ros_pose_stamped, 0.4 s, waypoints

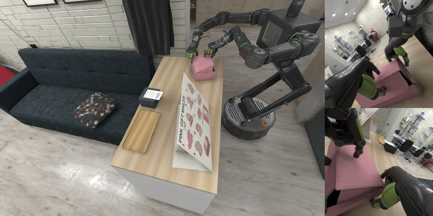R 605 -91 56, -4 23 -97, 72 68 14, 40, tips 15 9 125, 15 83 125, 6 43 75, -10 40 66, -21 39 59. L 514 -17 121, 31 2 -95, -95 -2 -31, 26, tips 15 -19 125, 15 -75 125, 6 -44 74, -10 -41 65, -21 -39 59. Base. Camera 852 985 761, 5 -65 -75, -99 7 -13
right_pose: {position: {x: 0.6053, y: -0.0907, z: 0.0556}, orientation: {x: -0.386, y: -0.915, z: -0.100, w: 0.062}}
right_gripper: {position: 0.0395}
right_thumb: {thumb_x: 0.0146, thumb_y: 0.0089, thumb_z: 0.1247}
right_index: {index_x: 0.0149, index_y: 0.0835, index_z: 0.1253}
right_middle: {middle_x: 0.0063, middle_y: 0.0434, middle_z: 0.0746}
right_ring: {ring_x: -0.0097, ring_y: 0.0403, ring_z: 0.0660}
right_little: {little_x: -0.0210, little_y: 0.0391, little_z: 0.0593}
left_pose: {position: {x: 0.5145, y: -0.0171, z: 0.1207}, orientation: {x: -0.707, y: 0.689, z: -0.107, w: 0.118}}
left_gripper: {position: 0.0259}
left_thumb: {thumb_x: 0.0153, thumb_y: -0.0188, thumb_z: 0.1246}
left_index: {index_x: 0.0151, index_y: -0.0754, index_z: 0.1248}
left_middle: {middle_x: 0.0060, middle_y: -0.0440, middle_z: 0.0739}
left_ring: {ring_x: -0.0097, ring_y: -0.0407, ring_z: 0.0655}
left_little: {little_x: -0.0211, little_y: -0.0395, little_z: 0.0591}
base: {forward: 0.0000, left: 0.0000, turn_left: 0.000}

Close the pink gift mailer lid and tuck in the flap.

right_pose: {position: {x: 0.6010, y: -0.0893, z: 0.0553}, orientation: {x: -0.383, y: -0.916, z: -0.100, w: 0.063}}
right_gripper: {position: 0.0382}
right_thumb: {thumb_x: 0.0147, thumb_y: 0.0089, thumb_z: 0.1247}
right_index: {index_x: 0.0171, index_y: 0.0799, index_z: 0.1256}
right_middle: {middle_x: 0.0063, middle_y: 0.0434, middle_z: 0.0747}
right_ring: {ring_x: -0.0097, ring_y: 0.0404, ring_z: 0.0658}
right_little: {little_x: -0.0216, little_y: 0.0388, little_z: 0.0593}
left_pose: {position: {x: 0.5166, y: -0.0166, z: 0.1174}, orientation: {x: -0.710, y: 0.684, z: -0.116, w: 0.121}}
left_gripper: {position: 0.0101}
left_thumb: {thumb_x: 0.0184, thumb_y: -0.0252, thumb_z: 0.1245}
left_index: {index_x: 0.0150, index_y: -0.0755, index_z: 0.1248}
left_middle: {middle_x: 0.0065, middle_y: -0.0441, middle_z: 0.0742}
left_ring: {ring_x: -0.0097, ring_y: -0.0407, ring_z: 0.0652}
left_little: {little_x: -0.0209, little_y: -0.0395, little_z: 0.0591}
base: {forward: 0.0001, left: -0.0001, turn_left: 0.000}
